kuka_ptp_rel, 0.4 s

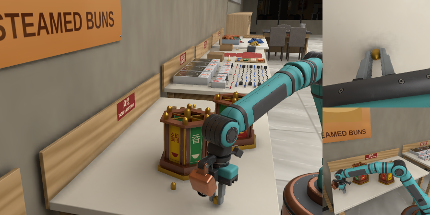R joints -57 30 77 0 72 -11, 542 738 23, 0 0 -100, -93 37 0, 18. Camera 417 1602 580, 32 -90 -29, -94 -33 0

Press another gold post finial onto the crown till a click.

PTP_REL {A1 1.05, A2 -4.51, A3 -1.79, A4 0.01, A5 6.30, A6 -1.06}
GRIP(0.4)
